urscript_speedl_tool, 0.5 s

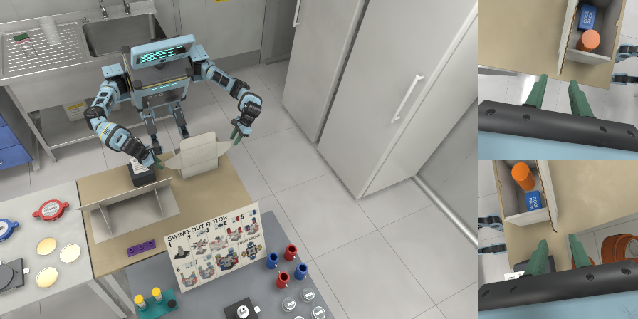R -336 1293 991, 46 86 21, 42 0 -91, 36. L 31 1287 1162, -41 89 -19, -40 1 91, 37. Base. Camera 1483, 4 78 62, 100 -5 0

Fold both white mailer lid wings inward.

speedl(in_tool([0.021, -0.003, 0.030, 0.00, 0.00, 0.00]), a=5) # right
rq_move(172) # right
speedl(in_tool([0.011, -0.001, 0.031, 0.00, 0.00, 0.00]), a=5) # left
rq_move(170) # left
set_base([0.000, 0.000, 0.000])
